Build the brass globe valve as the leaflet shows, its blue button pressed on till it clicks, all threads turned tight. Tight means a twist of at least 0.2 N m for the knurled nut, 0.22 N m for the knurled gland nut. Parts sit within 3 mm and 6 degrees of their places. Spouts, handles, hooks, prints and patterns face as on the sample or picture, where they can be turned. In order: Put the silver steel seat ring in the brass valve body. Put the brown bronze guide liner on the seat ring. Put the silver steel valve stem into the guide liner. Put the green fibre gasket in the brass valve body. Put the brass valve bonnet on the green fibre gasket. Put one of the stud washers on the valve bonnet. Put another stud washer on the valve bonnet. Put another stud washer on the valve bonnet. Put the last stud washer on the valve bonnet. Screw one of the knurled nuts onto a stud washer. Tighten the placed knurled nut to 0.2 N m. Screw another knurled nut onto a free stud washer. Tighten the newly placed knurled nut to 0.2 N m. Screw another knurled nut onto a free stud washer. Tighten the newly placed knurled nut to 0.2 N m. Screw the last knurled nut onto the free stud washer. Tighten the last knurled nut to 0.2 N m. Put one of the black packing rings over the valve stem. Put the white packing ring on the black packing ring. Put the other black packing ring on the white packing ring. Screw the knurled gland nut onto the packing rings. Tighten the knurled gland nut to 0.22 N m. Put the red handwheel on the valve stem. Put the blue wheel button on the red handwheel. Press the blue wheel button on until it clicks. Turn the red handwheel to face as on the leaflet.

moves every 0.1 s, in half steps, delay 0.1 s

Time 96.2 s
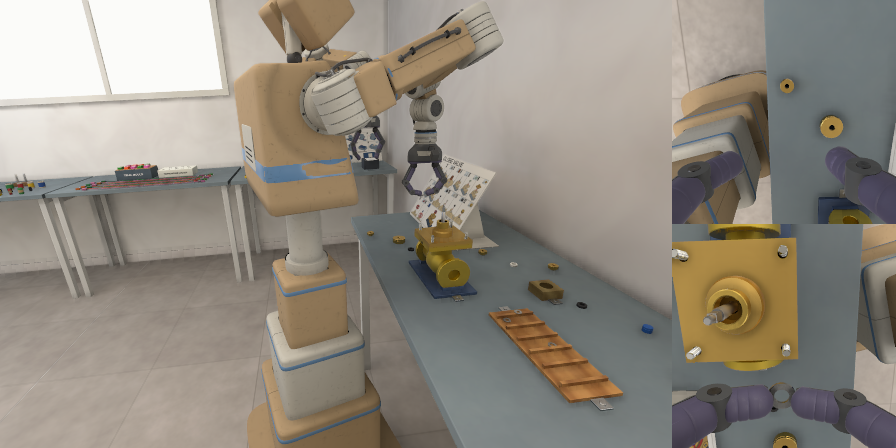C520 R560566488500600499400500496009t500486630i500512630e568473440 L528545567500600500599500513050t500533646i500467647e487460599

R496568498
R496544496
R498522496
hold
hold
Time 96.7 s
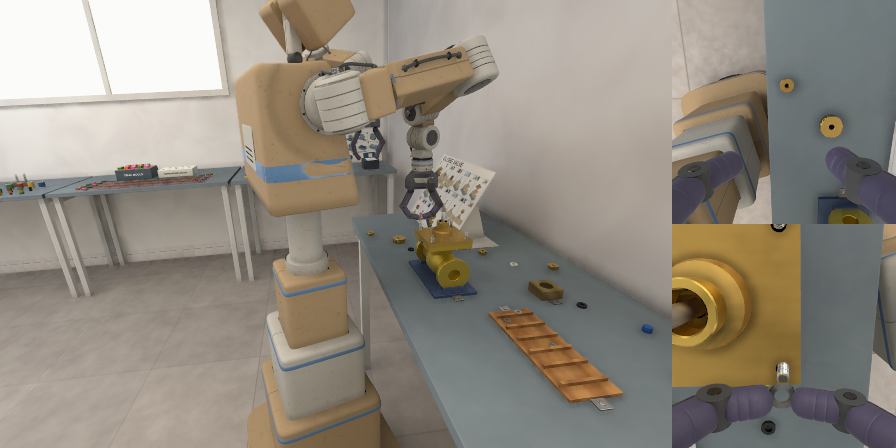C520 R559582489500600499400500495009t500486630i500512630e569485445 L528545567500600500599500513050t500533646i500467647e487460599

hold
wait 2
R501498494
R501498492
hold
hold
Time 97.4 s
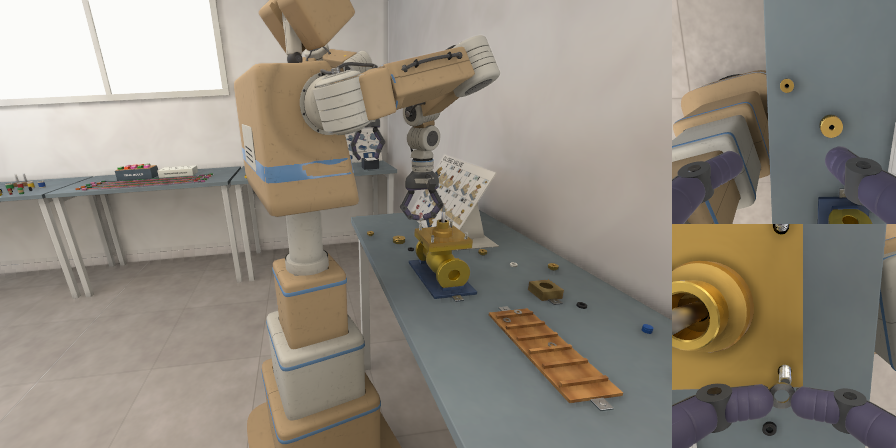C520 R559583489501600499400500495009t500486630i500512630e570485444 L528545567500600500599500513050t500533646i500467647e487460599

hold
R496506498
R494514497
R496514498
R498512496
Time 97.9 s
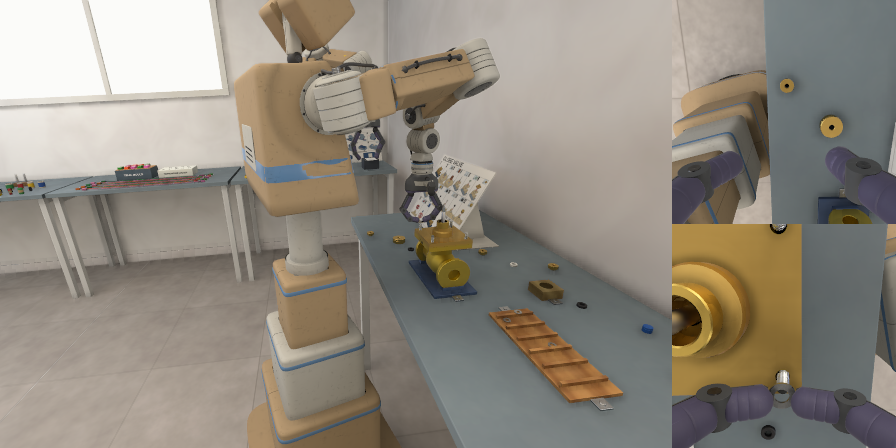C520 R559584489501600499400500495009t500486630i500512630e570486444 L528545567500600500599500513050t500533646i500467647e487460599

R498516496
R498520498
R498518498
R498512498
R498506498
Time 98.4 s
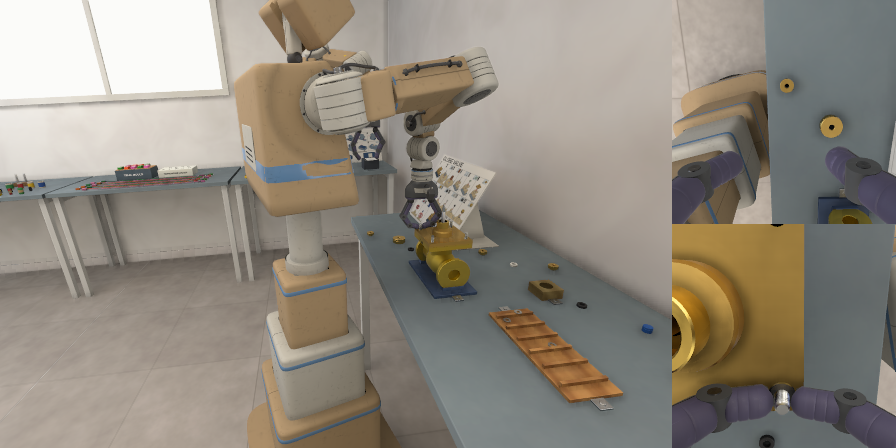C520 R559589489500600499400500495009t500486630i500512630e570490445 L528545567500600500599500513050t500533646i500467647e487460599

hold
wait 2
Rt500503499i500496498
Rt500501500i500499500
Rt500498500i500502500
Rt500496500i500504500
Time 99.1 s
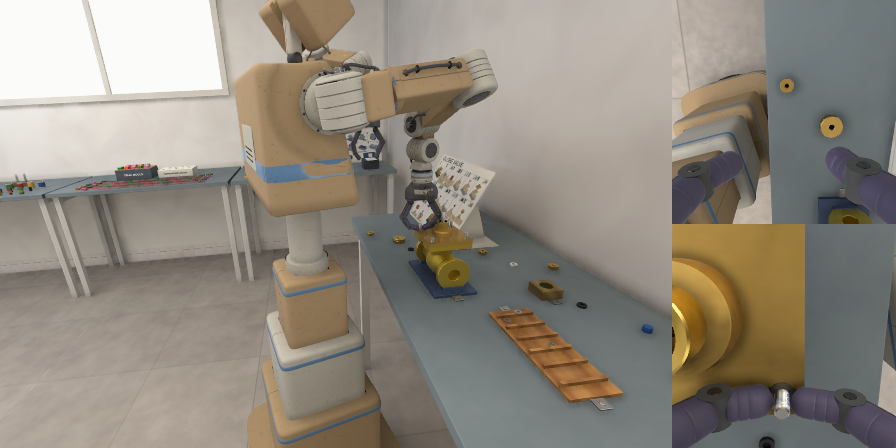C520 R559590489500600499400500495009t500486630i500512630e570490445 L528545567500600500599500513050t500533646i500467647e487460599

Ri500505500
Rt500498500
hold
hold
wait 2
R498478496
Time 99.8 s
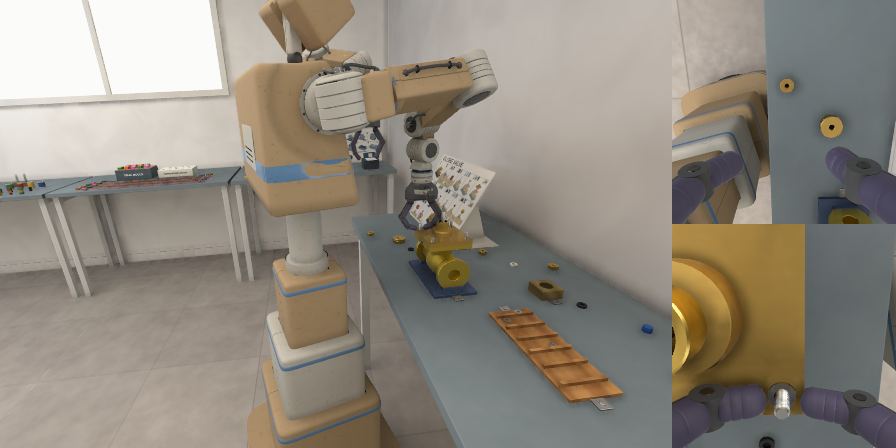C520 R559590489500600499400500495018t500482630i500517631e570490445 L528545567500600500599500513050t500533646i500467647e487460599

R498456496
R498428498
R498408496
R503394490
R508396483t500497500i500504500
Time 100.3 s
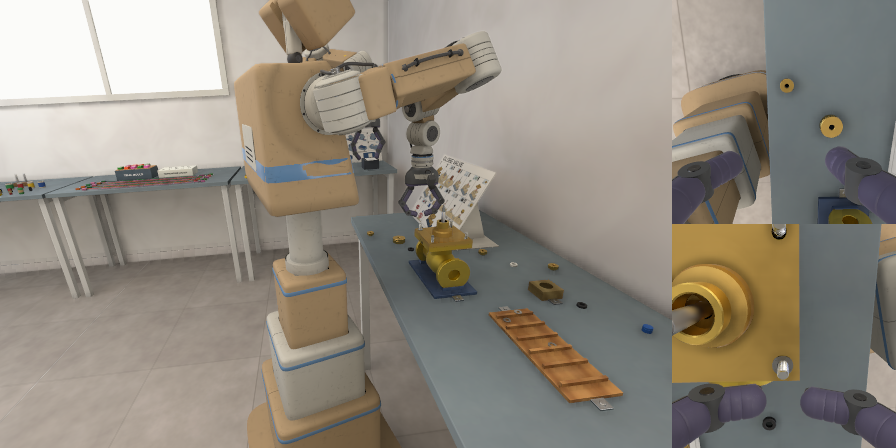C520 R559577488501600500400501495018t500482630i500517631e570481442 L528545567500600500599500513050t500533646i500467647e487460599

R516412466
R526436445500498502500
R538474426
R544510414
R546536409498498500500e514518425
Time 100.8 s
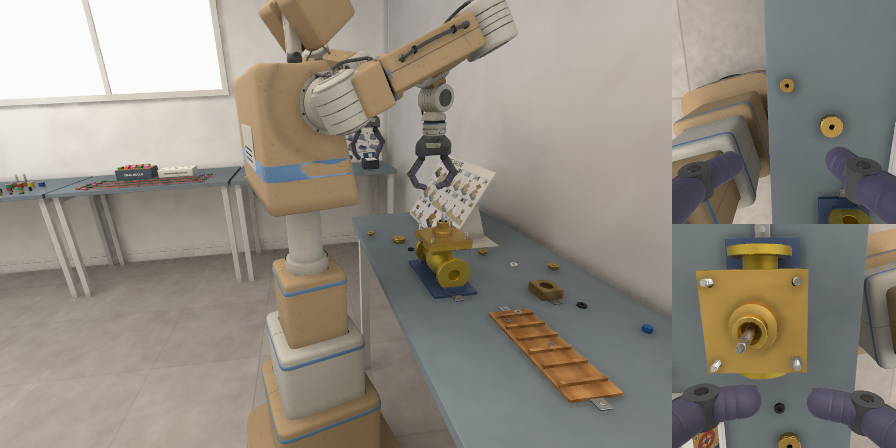C520 R565558478500600500400500494024t500479630i500520631e570469427 L528545567500600500599500513050t500533646i500467647e487460599

R542548412
R542554414500498500500
R542556414500498500500
R544556416
R543554418
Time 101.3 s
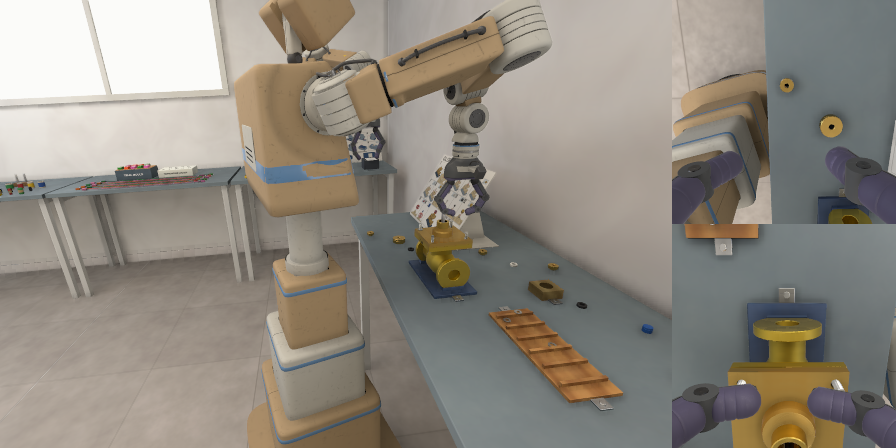C520 R577571455499600500400499493025t500479630i500520631e573477407 L528545567500600500599500513050t500533646i500467647e487460599

R541554418500498498500
R542554416
R541554418500498498500
R544554416
R544556416498498500500e490550461
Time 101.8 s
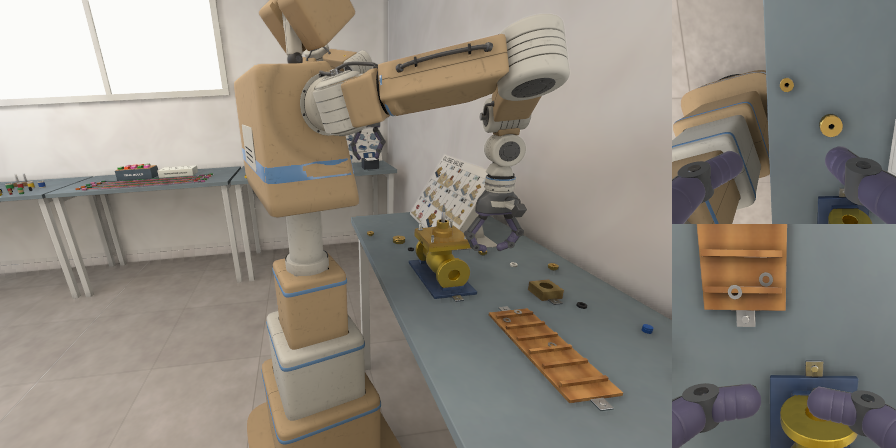C520 R588585435499600500400499492025t500479630i500520631e571488390 L528545567500600500599500513050t500533646i500467647e487460599

R542554416e490550465
R542554416500498498500
R541552420
R538550426500498498500e497538494
R536546430e498540500
